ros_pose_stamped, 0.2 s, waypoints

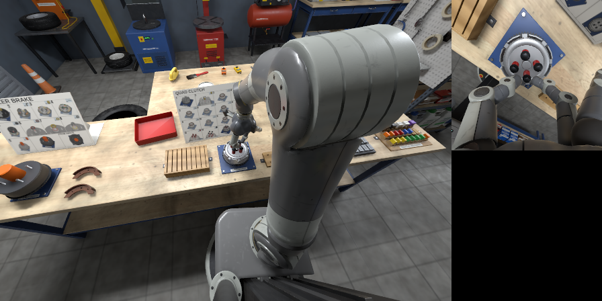R 478 64 150, 1 1 -100, 72 -69 0, 19, tips 0 -22 176, 30 124 157, 0 20 178, -30 125 157. Camera 12 154 746, 58 -2 -82, -4 -100 0
pose: {position: {x: 0.4782, y: 0.0645, z: 0.1504}, orientation: {x: -0.920, y: -0.391, z: -0.004, w: 0.001}}
gripper: {position: 0.0186}
thumb: {thumb_x: 0.0000, thumb_y: -0.0218, thumb_z: 0.1758}
index: {index_x: 0.0303, index_y: 0.1244, index_z: 0.1573}
middle: {middle_x: 0.0000, middle_y: 0.0201, middle_z: 0.1783}
ring: {ring_x: -0.0303, ring_y: 0.1250, ring_z: 0.1568}

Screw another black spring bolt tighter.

pose: {position: {x: 0.4745, y: 0.0593, z: 0.1505}, orientation: {x: -0.816, y: -0.578, z: -0.003, w: 0.000}}
gripper: {position: 0.0179}
thumb: {thumb_x: 0.0000, thumb_y: -0.0215, thumb_z: 0.1758}
index: {index_x: 0.0303, index_y: 0.1243, index_z: 0.1574}
middle: {middle_x: 0.0000, middle_y: 0.0188, middle_z: 0.1778}
ring: {ring_x: -0.0303, ring_y: 0.1244, ring_z: 0.1573}
